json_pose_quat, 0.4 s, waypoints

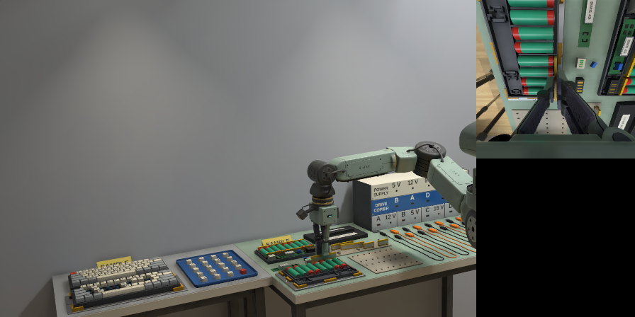R 660 194 855, 1 1 -100, 97 -25 1, 3. Camera -548 1328 1453, 81 -56 -18, -58 -82 -6
{"arm": {"position": [0.660, 0.194, 0.855], "rotation": [0.000, -0.791, -0.612, -0.005], "gripper": 0.003}}

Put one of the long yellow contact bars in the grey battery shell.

{"arm": {"position": [0.659, 0.195, 0.846], "rotation": [0.001, -0.791, -0.611, -0.005], "gripper": 0.000}}
